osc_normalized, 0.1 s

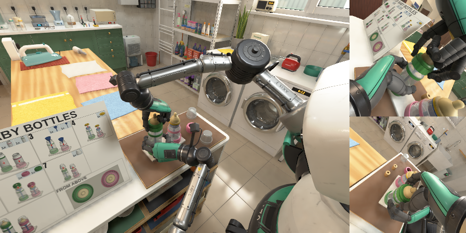R 521 -97 1025, 1 1 -100, -9 -100 -1, 54, tips 15 11 124, 24 80 125, 7 80 125, -10 40 66, -21 39 59. L 520 -95 956, 83 -45 -34, -47 -88 0, 55, tips 15 -11 125, 24 -80 125, 7 -81 126, -10 -40 66, -22 -39 60. Base. Camera 198 234 1420, 46 -64 -61, -78 -62 6

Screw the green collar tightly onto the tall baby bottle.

[0.001, -0.001, 0.004, -0.001, 0.001, -0.015, 0.21, 0.006, 0.059, -0.006, 0.001, -0.027, -0.001, 0.000, -0.023, -0.006, 0.001, -0.001, -0.009, -0.004, -0.002, -0.013, 0.000, 0.000, 0.000, 0.000, 0.000, 0.000, 0.20, 0.006, -0.053, -0.006, -0.006, 0.028, -0.006, -0.001, 0.028, -0.006, 0.000, 0.001, -0.013, 0.005, 0.000, -0.013, 0.000, 0.000, 0.000]
